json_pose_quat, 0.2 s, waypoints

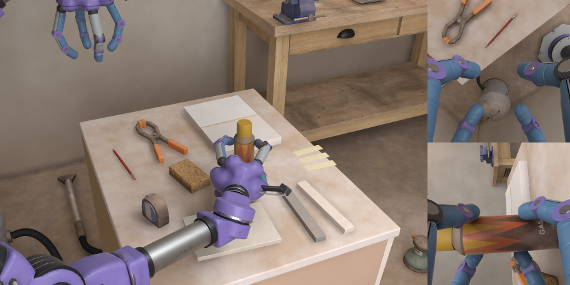R 845 -386 927, 89 44 -9, -37 61 -70, 76, tips 0 -48 179, 50 0 180, 0 47 180, -48 1 180. L 738 -2 1170, 0 0 -100, -45 -89 0, 75, tips 0 47 179, 47 0 179, 0 -47 179, -47 0 179. Camera -51 -923 1637, 69 48 -54, 57 -82 -1
{"right": {"position": [0.845, -0.386, 0.927], "rotation": [0.666, -0.429, 0.600, -0.110], "gripper": 0.076, "thumb": [0.000, -0.048, 0.179], "index": [0.050, 0.000, 0.180], "middle": [0.000, 0.047, 0.180], "ring": [-0.048, 0.001, 0.180]}, "left": {"position": [0.738, -0.002, 1.170], "rotation": [0.000, -0.972, 0.233, 0.000], "gripper": 0.075, "thumb": [0.000, 0.047, 0.179], "index": [0.047, 0.000, 0.179], "middle": [0.000, -0.047, 0.179], "ring": [-0.047, 0.000, 0.179]}}

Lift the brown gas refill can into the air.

{"right": {"position": [0.844, -0.386, 0.927], "gripper": 0.059, "thumb": [0.000, -0.039, 0.175], "index": [0.035, 0.001, 0.175], "middle": [0.001, 0.035, 0.175], "ring": [-0.035, 0.000, 0.175]}, "left": {"thumb": [0.000, 0.048, 0.179]}}
